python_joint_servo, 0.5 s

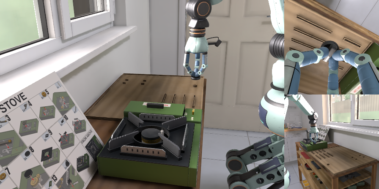R joints -26 2 118 -7 51 -56, 332 156 160, 0 -2 -100, 7 100 -2, 5, tips 0 -14 144, 4 7 143, -5 7 143. Torso joints 167. Base. Camera 292 1243 497, 22 -90 -37, -97 -22 -3
arm.servo_j([-0.451, 0.027, 2.057, -0.125, 0.895, -0.979])
arm.gripper.move(0.005)
arm.move_thumb(0.000, -0.014, 0.144)
arm.move_index(0.004, 0.007, 0.143)
arm.move_middle(-0.005, 0.007, 0.143)
torso.move(0.167)
base.move(0.000, 0.000, 0.000)

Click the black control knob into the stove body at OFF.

arm.servo_j([-0.736, 0.219, 1.821, -0.155, 0.965, -0.730])
arm.gripper.move(0.043)
arm.move_thumb(0.000, 0.021, 0.118)
arm.move_index(-0.030, -0.017, 0.101)
arm.move_middle(0.029, -0.017, 0.102)
